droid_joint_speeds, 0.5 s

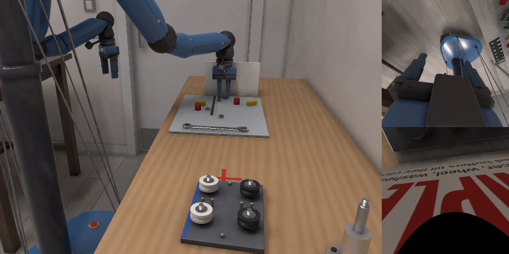R joints -8 30 60 0 -90 -43, 605 -141 23, 0 0 -100, 78 -62 0, 23. L joints 10 -24 134 0 -111 -10, 276 250 87, 0 0 -100, 0 -100 0, 94. Torso joints 777. Base. Camera -268 -1132 427, 54 75 -38, 81 -58 0

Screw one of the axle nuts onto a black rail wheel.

[0.00, -0.02, 0.17, 0.00, -0.15, -0.02, 1.00, 0.00, 0.00, 0.00, 0.00, 0.00, 0.00, 0.00, 0.000, 0.000, 0.000, 0.000]
